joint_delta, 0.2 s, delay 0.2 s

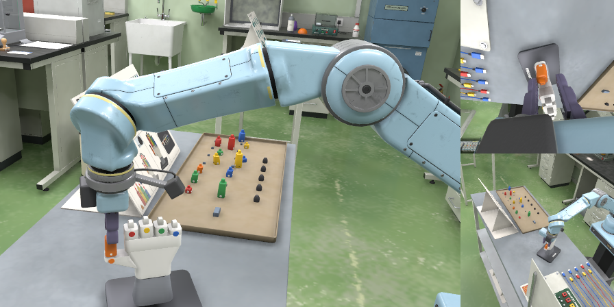R joints -6 52 3 57 -30 82 -42, 727 69 1052, 4 -6 -100, 47 -88 7, 28. Torso joints 582. Base. Camera 474 633 1430, 13 -92 -37, -98 -17 7

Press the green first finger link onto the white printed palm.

R575447519554498497371500
